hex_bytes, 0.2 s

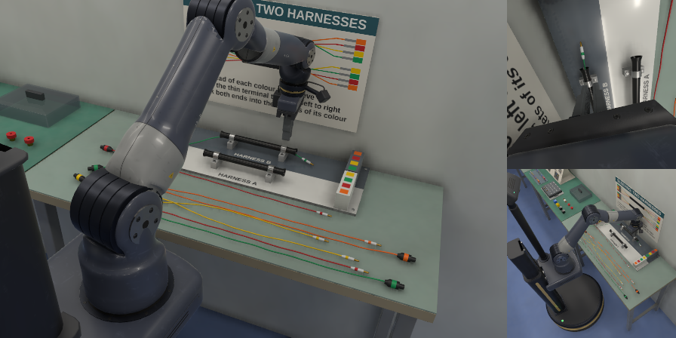R 122 601 1078, -1 100 3, -29 2 -96, 9. Base. Camera 691, 3 55 83, 100 -6 0

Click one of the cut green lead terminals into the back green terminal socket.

9B78008417E380D892E9E800800800
